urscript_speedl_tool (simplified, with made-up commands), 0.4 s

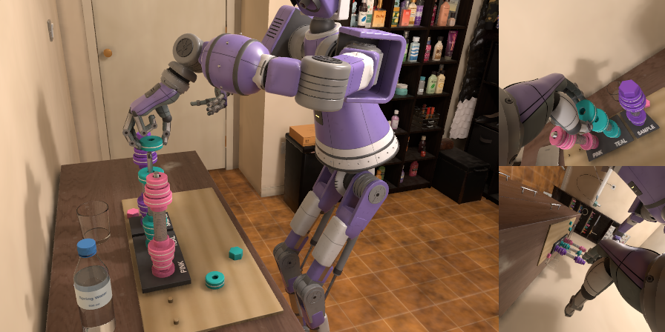R -161 473 1514, -80 15 -59, 59 0 -81, 96, tips 15 -12 123, 21 106 124, 4 106 125, -13 107 122. L -217 370 919, 1 100 1, 94 -1 34, 42, tips 15 -17 124, 24 -74 125, 7 -75 125, -10 -43 56. Base. Camera 677, 1 42 91, 100 -3 0

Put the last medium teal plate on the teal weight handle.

right: speedl(in_tool([0.000, 0.000, 0.000, 0.00, 0.00, 0.00]), a=5)
right: rq_move(0)
right: set_thumb([0.000, 0.000, 0.000])
right: set_index([0.000, 0.000, 0.000])
right: set_middle([0.000, 0.000, 0.000])
right: set_ring([0.000, 0.000, 0.000])
left: speedl(in_tool([-0.005, -0.013, 0.009, 0.00, 0.00, 0.00]), a=5)
left: rq_move(182)
left: set_thumb([0.000, 0.000, 0.000])
left: set_index([0.000, 0.000, 0.000])
left: set_middle([0.000, 0.000, 0.000])
left: set_ring([0.000, 0.000, 0.000])
set_base([0.000, 0.000, 0.000])
